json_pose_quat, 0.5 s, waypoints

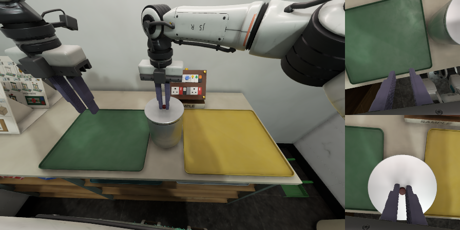R 489 75 203, 0 0 -100, 0 -100 0, 14. L 380 290 268, 0 0 -100, 0 -100 0, 32. Base. Head 6 46. Camera 150 8 505, 69 7 -72, 10 -100 0
{"right": {"position": [0.489, 0.075, 0.203], "rotation": [0.001, 1.000, 0.000, 0.001], "gripper": 0.014}, "left": {"position": [0.380, 0.290, 0.268], "rotation": [0.000, -1.000, -0.002, -0.002], "gripper": 0.032}, "base": [0.000, 0.000, 0.000], "head": [0.098, 0.804]}

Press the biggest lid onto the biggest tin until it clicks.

{"right": {"position": [0.491, 0.074, 0.197], "rotation": [-0.001, 1.000, 0.000, 0.001], "gripper": 0.000}, "head": [0.100, 0.803]}
